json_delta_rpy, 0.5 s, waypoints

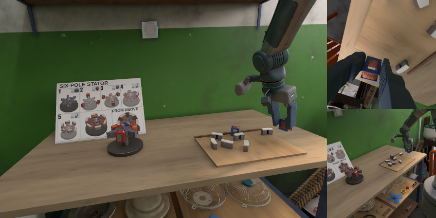R 505 -253 103, 10 -33 -94, 97 26 1, 32. Base. Camera -37 245 344, 96 -12 -27, -14 -99 -5

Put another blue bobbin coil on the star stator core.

{"arm": {"position": {"x": 15.3, "y": 136.7, "z": 13.4}, "rotation": {"roll": 4.6, "pitch": 0.6, "yaw": 33.2}, "grip": 0.00}, "base": {"forward": 0.0, "left": -0.1, "turn_left": 0.0}}
